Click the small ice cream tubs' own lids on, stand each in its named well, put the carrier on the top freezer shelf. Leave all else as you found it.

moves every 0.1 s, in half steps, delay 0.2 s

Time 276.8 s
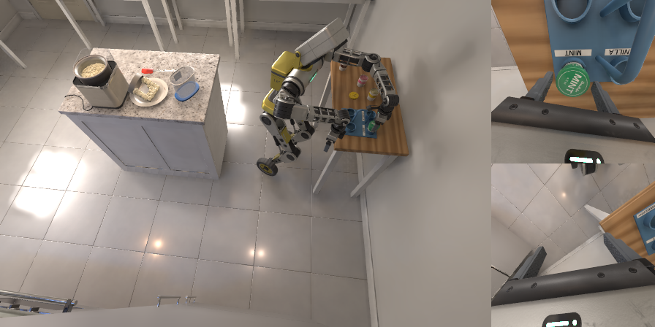C562 R600798436500600500556500583110e530723435 L678822479500600500541500591074e668767551

L528454544500496500503
L544460570500488500500
L557474588500480500503
L563490596502472500500
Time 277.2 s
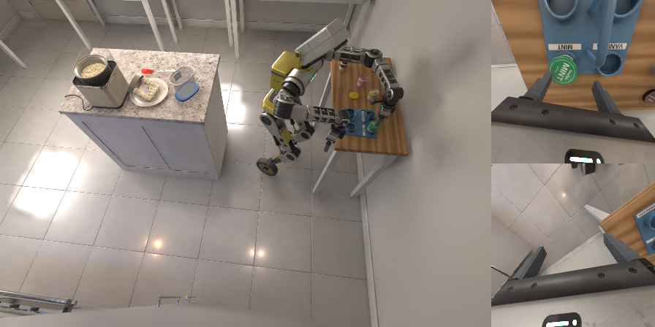C562 R600798436500600500556500583110e530723435 L682813486500600499539501592077e670764556

L563502596502468500500
L561514596500466500500
L561524596500466500500
L561530596500466500500
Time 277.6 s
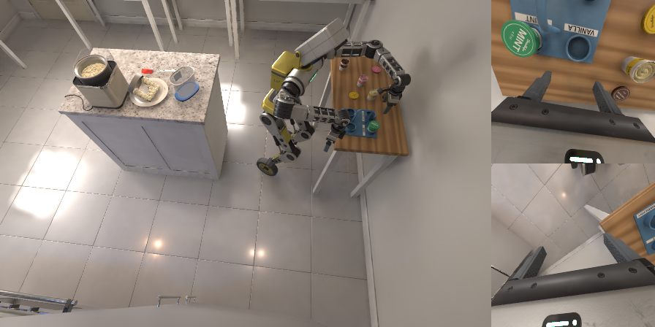C562 R600798436500600500556500583110e530723435 L696811507500600500518500598080e675763573

L559534594500466500500
L559536594502466500500e496510558
L559534592502470500500e494506550
L553526582500476500500
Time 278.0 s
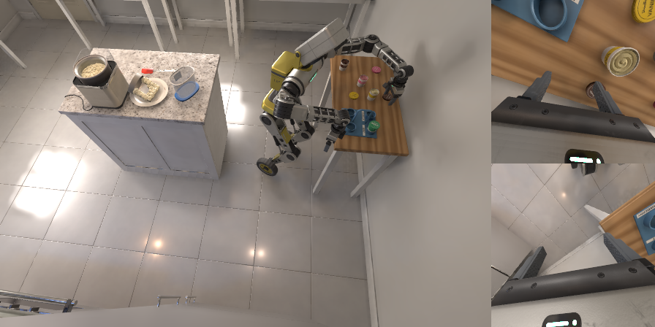C562 R600798436500600500556500583110e530723435 L709818528500600500492500600080e676766590

L546518570500480500500
L532512550500486500500
L518508532
L508504514500498500500
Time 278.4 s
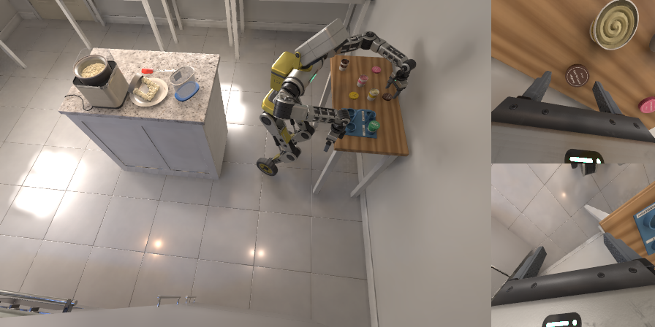C562 R600798436500600500556500583110e530724435 L720823544500600500474500597080e674768600

hold
hold
hold
hold
L500510498
